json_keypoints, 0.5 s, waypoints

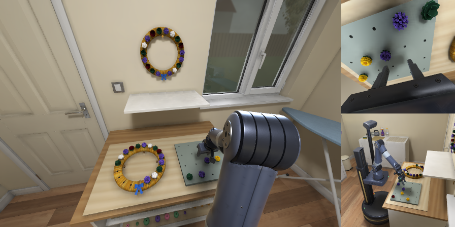R 475 -148 117, 34 1 -94, -1 100 1, 54. Base. Head -10 30. Camera 30 137 691, 85 -15 -50, -17 -98 0
{"arm": {"points": [434.1, -149.4, 229.7, 475.5, -184.8, 116.6, 474.8, -111.2, 117.3]}, "base": [0.0, 0.0, 0.000], "head": [-0.175, 0.524]}

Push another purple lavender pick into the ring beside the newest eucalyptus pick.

{"arm": {"points": [429.1, -186.6, 201.9, 470.2, -222.7, 89.0, 469.6, -149.1, 89.2]}, "base": [0.0, 0.2, 0.000]}
